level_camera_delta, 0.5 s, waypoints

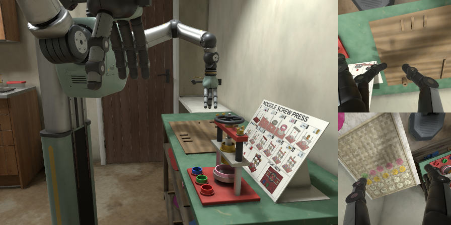R -83 29 410, 0 100 0, 22 0 98, 126, tips 0 -75 145, 23 74 147, 0 74 147, -23 74 147. L 204 247 1260, -1 100 1, 11 -1 99, 33, tips 0 26 145, 23 -103 129, 0 -25 146, -23 -103 129. Base. Camera 469, 0 22 98, 100 1 0

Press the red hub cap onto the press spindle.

R501500501 L500500500500500500501t500500500i500500500m500499500r500501500 B469642385
